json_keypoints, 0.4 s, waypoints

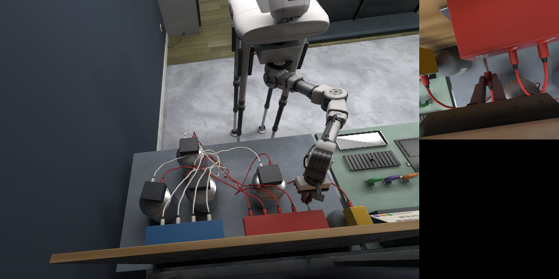R 919 -40 1078, 32 -1 -95, -1 -100 0, 15. Base. Camera 1117 -375 1910, -54 -3 -84, 8 99 -9
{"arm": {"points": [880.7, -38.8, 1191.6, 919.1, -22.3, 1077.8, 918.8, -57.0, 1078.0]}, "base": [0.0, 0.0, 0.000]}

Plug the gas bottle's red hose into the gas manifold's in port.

{"arm": {"points": [884.4, -38.4, 1191.1, 922.7, -29.1, 1077.3, 922.6, -49.1, 1077.4]}}
